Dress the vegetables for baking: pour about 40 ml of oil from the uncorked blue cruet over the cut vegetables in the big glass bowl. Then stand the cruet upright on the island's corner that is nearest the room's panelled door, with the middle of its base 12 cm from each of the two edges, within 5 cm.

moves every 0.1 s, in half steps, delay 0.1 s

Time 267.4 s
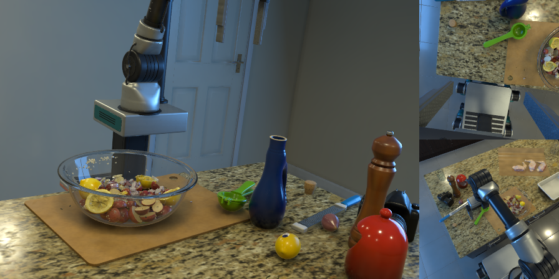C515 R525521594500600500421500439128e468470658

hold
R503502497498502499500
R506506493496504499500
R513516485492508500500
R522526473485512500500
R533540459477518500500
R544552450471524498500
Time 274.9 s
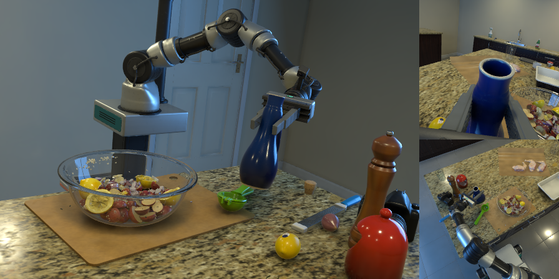C515 R536560525452521415413495548044e521507650

R376454491518494526500
R374464491519494528500
R372472490521496529500
R372480490521496529500
R370486489520496531500
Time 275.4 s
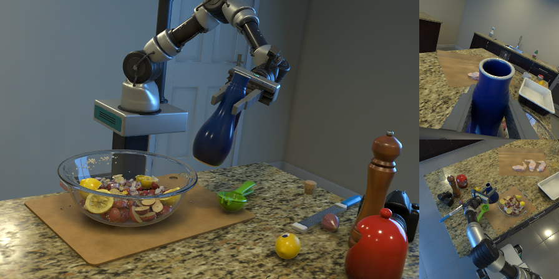C515 R511551523451523416414472542044e510493652

R368492489520496531500
R370496489522496533500
R372500490522496533500
R374504491524496534500
R376510491524496534500
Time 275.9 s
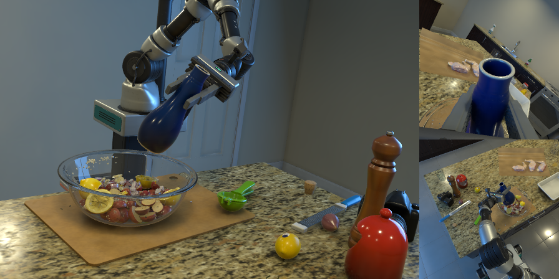C515 R484550520449523417422448534044e502487651

R379516492523498536500
R383522493522498538500
R392526494524498540500
R399530496526500541500
R410534495526500541500
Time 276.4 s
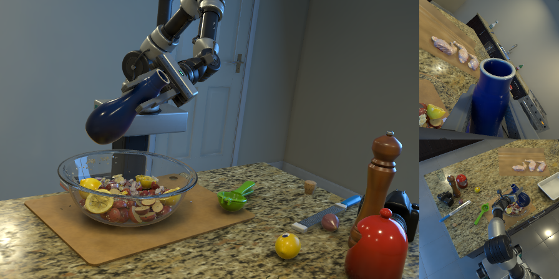C515 R459555518445522420437425522044e499488645

R422540496525500543500
R436544498525500543500
R450546500526500541500
R466544501522502538500
R479540500520502533500
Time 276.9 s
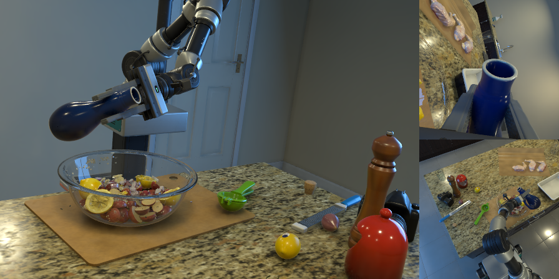C515 R445564517439519423461408508044e504495637

R489530501514500525500
R496520501510500517500
hold
R499504502504500507500
R499500502505500506500
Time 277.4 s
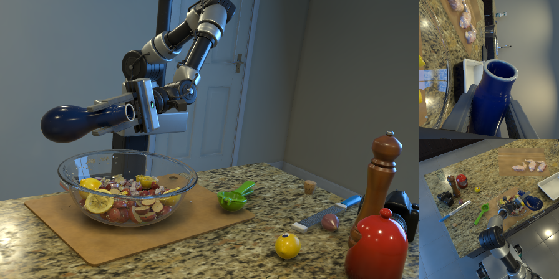C515 R443569517436516425473404502044e507501634

hold
hold
hold
R500506500508500515500
R500514500514500525500
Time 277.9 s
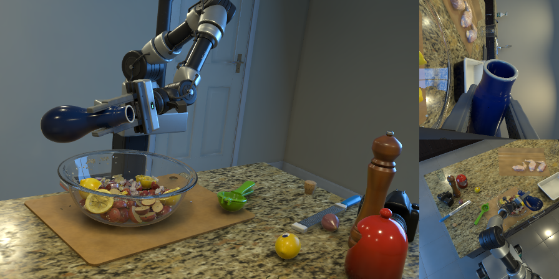C515 R443570517436517425474403500044e507501634

R502508501519500535500
R502492501522500538500
R502480499522498538500
R502478499520498533500
R502484499514498523500
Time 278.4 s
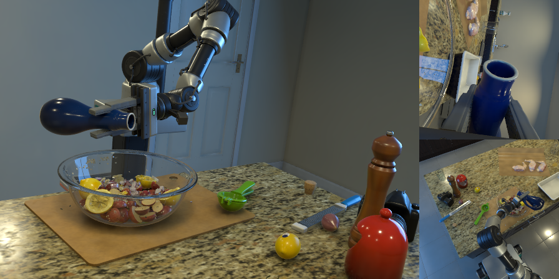C515 R443570516433511426497401488044e510505633

R502490501
hold
hold
hold
hold
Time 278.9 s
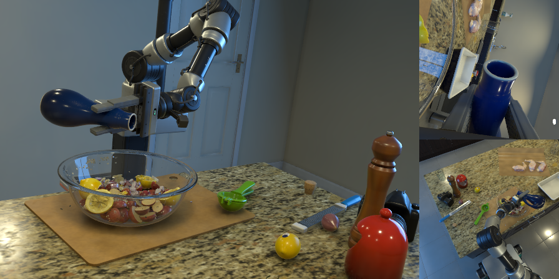C515 R443568516433510426503401484044e510505634

hold
hold
hold
hold
hold
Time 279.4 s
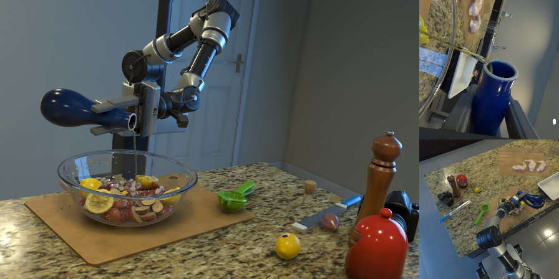C515 R443568516433510426503401484044e510505634

hold
hold
hold
hold
hold
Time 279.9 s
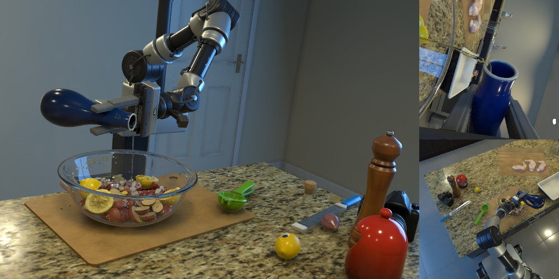C515 R443568516433510426503401484044e510505634

hold
hold
hold
hold
hold
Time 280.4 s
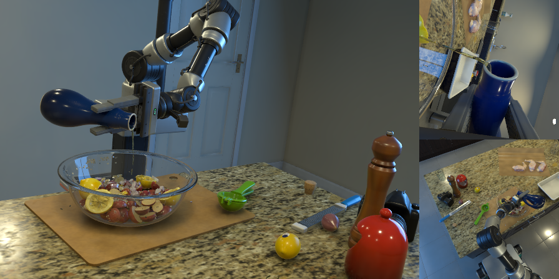C515 R443568516433510426503401484044e510505634

hold
hold
hold
hold
hold
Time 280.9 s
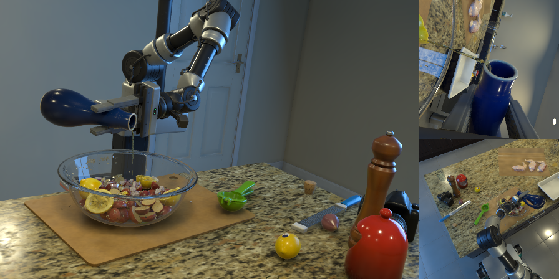C515 R443568516433510426503401484044e510505634

hold
hold
hold
hold
hold
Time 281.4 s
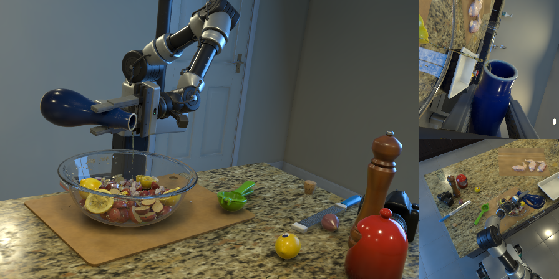C515 R443568516433510426503401484044e510505634

hold
hold
hold
hold
hold
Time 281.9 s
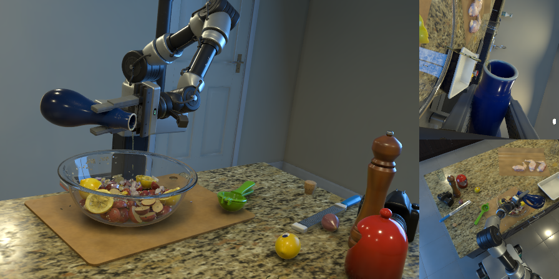C515 R443568516433510426503401484044e510505634

hold
hold
hold
hold
hold
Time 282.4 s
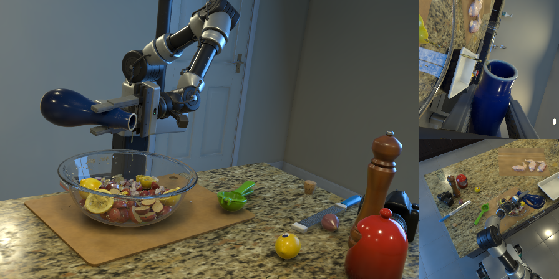C515 R443568516433510426503401484044e510505634

hold
hold
hold
hold
hold
